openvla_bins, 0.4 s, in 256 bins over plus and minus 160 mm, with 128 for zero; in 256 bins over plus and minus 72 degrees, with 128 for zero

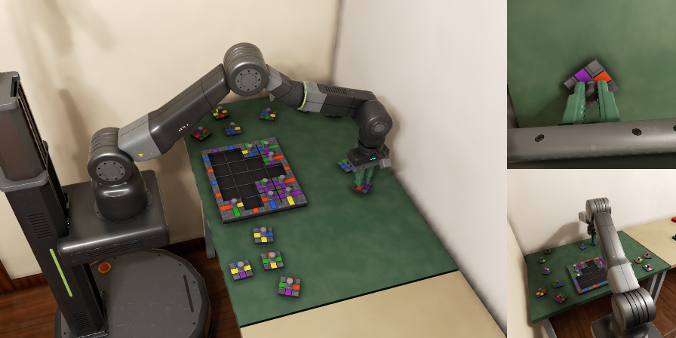R 319 34 1487, 0 73 68, -92 27 -28, 14. Base. Camera 1079, 0 -73 -69

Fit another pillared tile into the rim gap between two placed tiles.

113 100 107 129 105 109 22 128 128 128
